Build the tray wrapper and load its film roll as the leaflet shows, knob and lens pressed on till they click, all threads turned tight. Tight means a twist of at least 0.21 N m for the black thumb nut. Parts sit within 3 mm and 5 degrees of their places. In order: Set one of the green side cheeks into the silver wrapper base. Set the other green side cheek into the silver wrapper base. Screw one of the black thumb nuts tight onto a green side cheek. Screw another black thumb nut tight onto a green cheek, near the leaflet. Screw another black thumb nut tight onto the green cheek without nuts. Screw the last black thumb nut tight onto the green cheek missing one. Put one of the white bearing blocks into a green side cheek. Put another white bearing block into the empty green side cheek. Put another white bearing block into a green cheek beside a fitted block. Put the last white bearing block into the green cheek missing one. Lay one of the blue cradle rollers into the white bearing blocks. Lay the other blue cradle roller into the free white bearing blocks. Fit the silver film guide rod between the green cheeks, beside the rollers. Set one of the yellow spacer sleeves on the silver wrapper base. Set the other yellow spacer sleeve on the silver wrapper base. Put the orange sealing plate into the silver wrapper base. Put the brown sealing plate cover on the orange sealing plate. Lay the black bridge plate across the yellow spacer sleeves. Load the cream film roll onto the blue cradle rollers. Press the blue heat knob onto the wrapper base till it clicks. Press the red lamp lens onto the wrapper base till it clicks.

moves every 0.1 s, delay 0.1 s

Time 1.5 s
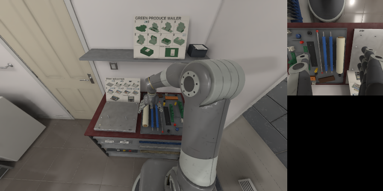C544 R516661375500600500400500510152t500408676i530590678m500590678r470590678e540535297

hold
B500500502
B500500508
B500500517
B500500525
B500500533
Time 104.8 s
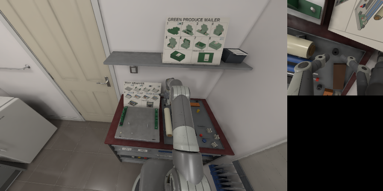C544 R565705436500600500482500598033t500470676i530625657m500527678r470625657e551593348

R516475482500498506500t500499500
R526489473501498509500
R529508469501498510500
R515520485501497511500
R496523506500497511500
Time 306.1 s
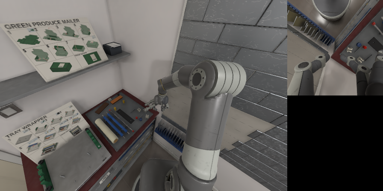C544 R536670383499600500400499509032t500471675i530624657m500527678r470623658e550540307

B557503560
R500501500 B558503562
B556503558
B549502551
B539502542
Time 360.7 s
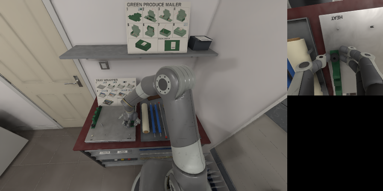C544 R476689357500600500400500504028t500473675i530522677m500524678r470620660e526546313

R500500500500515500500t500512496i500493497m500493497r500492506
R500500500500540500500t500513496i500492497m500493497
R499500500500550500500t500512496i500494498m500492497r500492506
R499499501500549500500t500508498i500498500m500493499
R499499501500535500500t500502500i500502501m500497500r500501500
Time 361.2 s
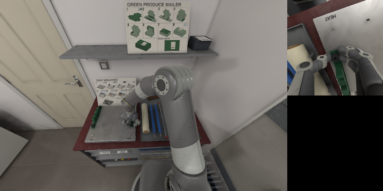C544 R476689357500600500408500539023t500476675i530515675m500522677r470615664e524546312

R499499500500515500500t500498500i500504501m500501500r500504497
R499500500500486500500i500504501
R499500500500461500500i500503500
R500500500500450500500
R500500500500451500500t500498501i500503502m500498501r500508493
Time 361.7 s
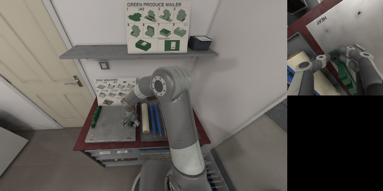C544 R476689357500600500409500541027t500473675i530518676m500523677r470616664e523546312

R500500500500466500500t500501500i500502502m500500501r500507494
Rt500506498i500498500m500496499r500501500
R500500500500516500500t500512496i500493498m500493497r500495504
R500500500500540500500t500513496i500492497m500492497r500492506
R499500499500550500500m500492498r500492506
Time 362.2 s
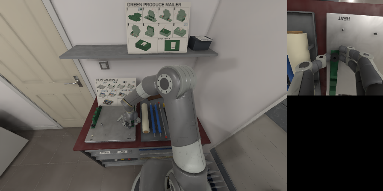C544 R476689357500600500400500503023t500475675i530518676m500522677r470621661e526547314

R499499500500549500500t500508498i500497500m500494499
R499499500500534500500t500502500i500502501m500498500r500501499
R499499500500517500500t500498500i500504501m500500499r500504497
R499500500500507500500t500498500i500505501m500501500
Rr500503498
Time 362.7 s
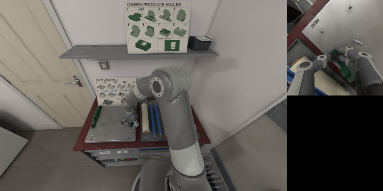C544 R476689358500600500426500567024t500475675i530515676m500522677r470615664e521545310

Ri500502500m500501500
hold
R501500500500497500500
R500500500500478500500t500500499
R500500499500458500500
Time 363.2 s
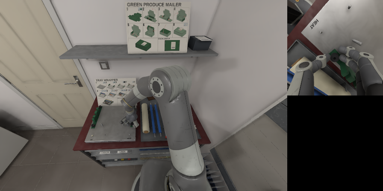C544 R476689358500600500422500563026t500474675i530518676m500523677r470618662e521545310

R500500499500450500500
R500499500500452500500t500498501i500504502m500499501r500506495
R500499500500467500500t500500501i500502502r500505496
R500500500500487500500t500505499i500498500m500496499r500499501
R500501500500516500500t500512497i500492498m500492497r500492506
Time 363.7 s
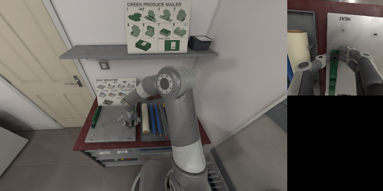C544 R476688357500600500400500492027t500472675i530520677m500523678r470623659e527547314

R500500500500540500500t500512496i500491497m500491497
R499500500500550500500t500511497i500493498m500491497r500492506
R499500500500548500500t500508498i500497499m500493498
R499499500500534500500t500502500i500502501m500498500r500501500
R499499500500514500500t500498500i500505501m500501500r500504497
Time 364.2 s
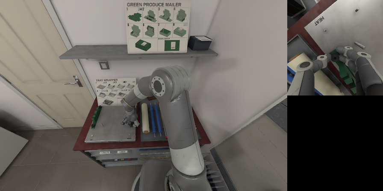C544 R476689357500600500420500560021t500477675i530511675m500521677r470612667e522546311

R499500500500485500500t500497500i500506501m500502500
R499500500500460501500
R500500500500450501500r500500499
R501500500500452500500t500498501i500505502m500499501r500512490
R500500500500467500500t500502500i500502501m500499500
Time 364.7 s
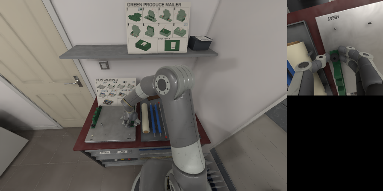C544 R476689357500600500401500512027t500473675i530517676m500523677r470611668e525546313

R500500500500486500500t500507499i500498500m500495499r500509493
R500500500500515500500t500512496i500492498m500492497r500499500
R500500500500540500500t500512496i500492497m500492497r500494505
R499499500500550500500t500511496i500493498m500491497r500492506
R500499500500549500500t500508498i500497500m500493499r500495504
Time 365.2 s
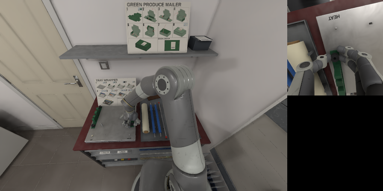C544 R476689357500600500405500530021t500476675i530512675m500521677r470616664e525546313

R500499500500534500500t500502500i500501501m500498500r500501499
R499499500500514500500t500498500i500505501m500501500
R499500500500485500500t500497500i500506501m500502500
R499500499500461500500m500502499r500505496
R501500500500451500500i500503500r500505496
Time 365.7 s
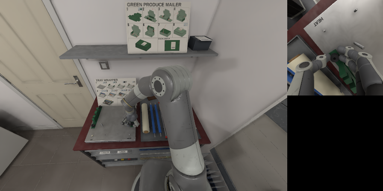C544 R476689357500600500413500549026t500474675i530515676m500522678r470612667e522546311

R501500500500451500500t500499501i500504502m500501501r500512490
R500500500500466500500t500504499i500500501m500497500r500510491
R500500500500487500500t500509497i500496499m500493498r500504496
R500500500500516500500t500513496i500492497m500490497r500497503
R500500500500540500500i500493498r500495504
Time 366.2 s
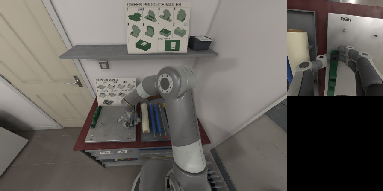C544 R476689357500600499400500495022t500475675i530516676m500521677r470617664e527547314

R499499500500549500500i500495499m500491498r500495504
R499499501500549500500t500508498i500498500m500493499r500497502
R499499501500535500500t500502499i500501500m500497499r500501500
Rt500499500i500504501m500501500r500504497
R500500500500485500500t500498499i500505500m500502499
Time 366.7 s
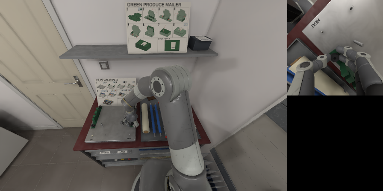C544 R476689358500600500424500565022t500475675i530511675m500521677r470611668e522545311

R500500499500460500500i500504500
R500500500500450500500t500499500m500502500
R500500500500452500500i500505503m500501501r500510492
R500500500500467500500t500505499i500500501m500497500r500507494
R500500500500486500500t500511497i500495499m500492498r500501499
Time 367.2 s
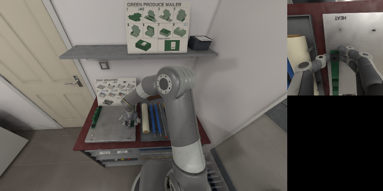C544 R476689357500600500400500498027t500473675i530517677m500524677r470619662e526547314

R500500500500515500500t500512497i500493498m500491498r500492506
R500500500500540500500t500511497i500494498m500493498
R499499500500551500500t500511497i500496499m500492498r500492506
R499500501500549500500t500507498i500498500m500493498
R499500501500535500500t500502499i500501500m500498499r500501499
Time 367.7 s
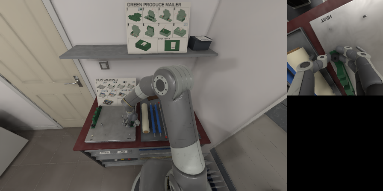C544 R476689357500600499412500547021t500477675i530510675m500521677r470612667e524546312

Rt500499500i500503501m500501500r500504497
R499500500500486500500t500498500i500505501m500502500
R499500500500461500500t500498500m500502500r500503498
R500500500501451500500i500503500
R501500500501452500500t500498501i500508503m500499501r500509492
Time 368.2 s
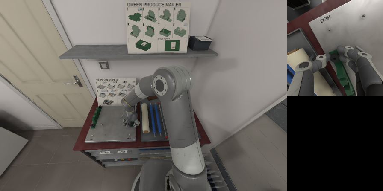C544 R476689357500600500405500531026t500473675i530514676m500523677r470616664e524546312

R500499500500466500500t500504499i500501501m500498500r500507494
R500500500t500509498i500496500m500494499r500499501
R500500500500516500500t500513496i500490497m500492497r500492506
R500500500500540500500r500492506
R499500500500550500500m500492498r500492506
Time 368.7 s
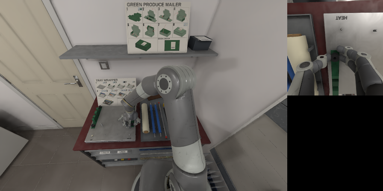C544 R476689357500600500401500511021t500476675i530511675m500521677r470616664e526547314

R499500501500549500500t500506498i500499500m500494498
R499499501500534500500t500502500i500501501m500498500r500501500
R499499500500514500500t500499500i500503501m500501500r500504497
R499500500500486500500t500498500i500504501m500502500
R499500500500461500500t500497500i500505500m500503500
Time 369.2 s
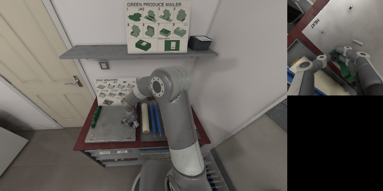C544 R476689357500600500422500562024t500475675i530510675m500522677r470614666e521545310

R500500500500451500500m500502500r500499500
R501500500500452500500t500499501i500509503m500499501r500514489
R501500500500466500500t500503500i500502502m500498500r500514489
R500500500500486500500t500508498i500500501m500495499r500510492
R500500499500515500500t500512496i500494497m500492497r500499501
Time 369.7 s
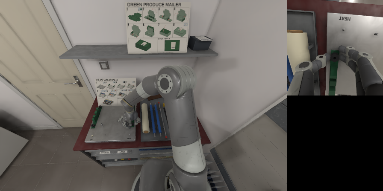C544 R476689357500600500400500492026t500473676i530518678m500523678r470620661e527547314

R500500500500540500500t500512496i500490497m500492497r500492506
R499500500500550500500t500501501i500506501m500501501r500505496
R499499500500549500500t500496501i500513502m500505501
R499499500500534500500t500495501i500514502m500506501
R499500500500518500500t500496501i500508501
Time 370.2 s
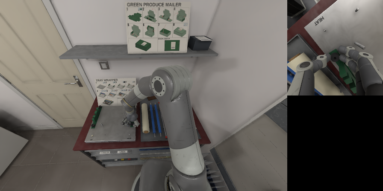C544 R476689357500600500420500560027t500474676i530521677m500524678r470622659e522546311

R500500501500507500500m500501500
R501500500t500499500
Rt500501500
hold
R500500500500496500500
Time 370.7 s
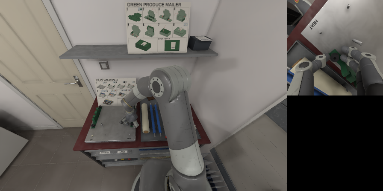C544 R476689357500600500427500568031t500471676i530526678m500526678r470623659e521545310

R500500500500478500500
R500500499500459500500
R500500499500450500500
R500500500500452500500t500504500i500496500m500496500
R500500500500467500500t500503499i500499500m500498500r500502498
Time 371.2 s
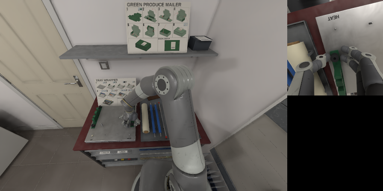C544 R476689357500600500401500512030t500472676i530526678m500526678r470623659e525546313

R500500500500487500500t500507498i500496499m500495499r500499501
R499500500500515500500t500511496i500493498m500493498r500495504
R499500501500540500500t500513495i500492497m500491497r500492506
R499499500500550500500r500491507
R499499501500549500500t500510497i500497499m500493498r500496503
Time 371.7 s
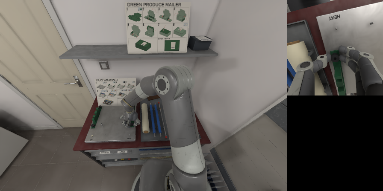C544 R476689357500600499405500530023t500476675i530517676m500522677r470616664e525547313

R499499501500535500500t500503499i500501501m500498499r500502499
R499499501501515500500t500498500i500504501m500501500r500505496
R499499501501486500500t500497500i500506501m500502500
R499499500500461500500
R500499500500451500500
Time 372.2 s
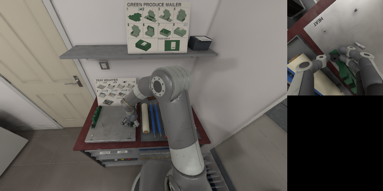C544 R476689357500600500413500549027t500473676i530520676m500524678r470618663e522546311

R501500500500452500500i500501502m500498501r500507494
R500500499500466500500t500503499i500501501m500498500r500505496
Rt500508498i500497500m500495499r500498501
R500500500499515500500t500512496i500493497m500492497r500493506
R500500501500539500500t500513496i500492497m500492497r500492506
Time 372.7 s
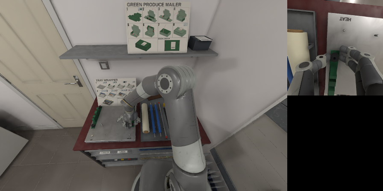C544 R476689357500600500400500495024t500474675i530521677m500522678r470620661e527547314

R499500500500550500500t500512496i500493498m500490497r500492506
R499499500500549500500t500509498i500497500m500493498r500495503
R499500501500535500500t500502499i500502500m500497499r500502499
Rt500498500i500505501m500501500r500506496
R500500501500485500500t500498500i500505501
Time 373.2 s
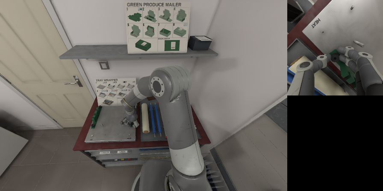C544 R476689357500600500424500565024t500475675i530515675m500522678r470615665e521546311

R500500500500461500500m500501500
R500500500500451500500
R500500499500452500500t500499500i500505502r500507494
R500500500500466500500t500502500i500502502m500498500r500506495
R500500500t500507498i500498500m500494499r500501499
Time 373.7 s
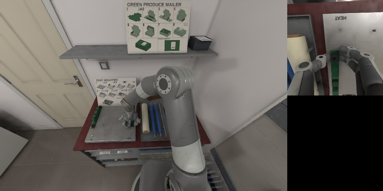C544 R476689357500600500400500498027t500473675i530521677m500523678r470621660e526547314

R500500500500516500500t500512496i500492497m500491497r500494505
R500500500500540500500t500512496i500492497m500492497r500492506
R499499500500549500500t500512496i500494498m500490497r500492506
R499499501500548500500t500508498i500498500m500493498r500496503
R500499501500534500500t500502499i500501500m500497499r500502499
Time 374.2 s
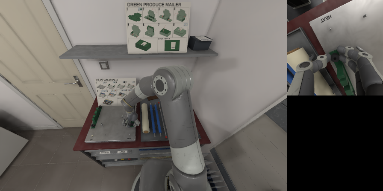C544 R476689357500600499412500548023t500476675i530513675m500522677r470614665e524546312

R500499501500514500500t500499500i500504501m500501500r500505496
R500500500501485500500t500498500i500505501m500501500r500504497
R500500499501460500500
R500500500500450500500
R500500500499452500500t500498501i500505503m500501501r500508493
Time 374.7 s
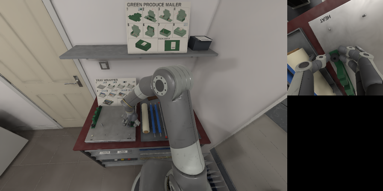C544 R476689357500600500405500531026t500473675i530518676m500523678r470618663e523546312

R500500500500467500500t500502500i500502502m500498500r500506495
R500500500500487500500t500507498i500498500m500495498r500501499
R500500500500515500500t500513496i500492497m500490497r500494505
R500500500500540500500i500492497r500492507
R499499500500550500500t500512496i500494498m500490497r500492506
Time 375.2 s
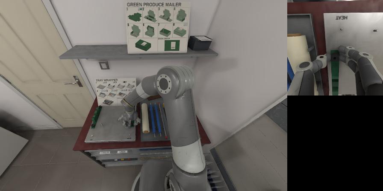C544 R476689357500600500401500511023t500475675i530516676m500521677r470619662e526547314

R499499500500549500500t500508498i500498500m500492498r500495503
R499499500500534500500t500502499i500501500m500497499r500502498
R499499500500514500500t500499500i500504501m500501500r500506496
R500499500500488500500t500497500i500505501m500502500r500510493
R500500500500465500500r500507495
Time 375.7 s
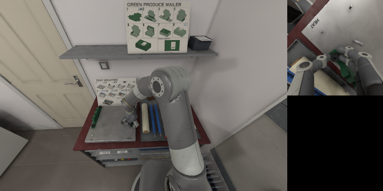C544 R476689358500600500422500563025t500474675i530514675m500523678r470613667e521546311

R500500500500455500500r500504497
R500500500500457500500t500499501i500505503m500498501r500508493
R500500499500470500500t500504499i500501501m500497499r500506495
R500500499500487500500t500509498i500496499m500493498r500501499
R500500500500513500500t500514496i500491497m500491497r500494504
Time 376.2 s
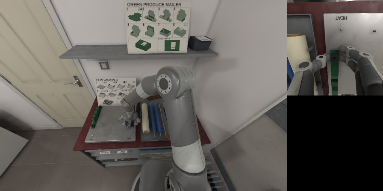C544 R476689357500600500400500500024t500474675i530519677m500521677r470622660e527547314

R500500500500536500500t500512496r500491507
R500499501500545500500i500494499m500491498r500492506
R499499501500544500500t500507498i500498500m500493498
R499499501500531500500t500502499i500501500m500497499r500501499
R499499500500517500500t500499500i500504501m500501500r500505496
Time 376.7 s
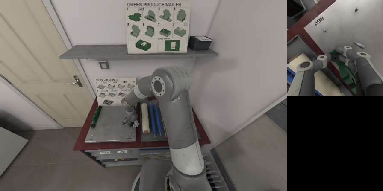C544 R476689357500600500421500561021t500476675i530510675m500521677r470612667e522546311

R500500500t500498500i500505501m500502500
R500500500500501500500t500498500i500505501m500503500r500503498
Ri500503500
Rt500499500m500501500
R500500500500497500500
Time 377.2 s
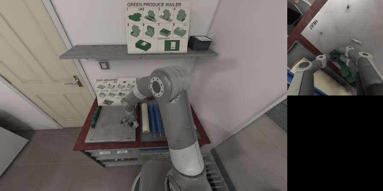C544 R476689358500600500427500568027t500473675i530516676m500524678r470617663e521546310

R500500500500479500500
R501500500500460500500
R501500500500453500500
R500500500500454500500
R500500499500468500500
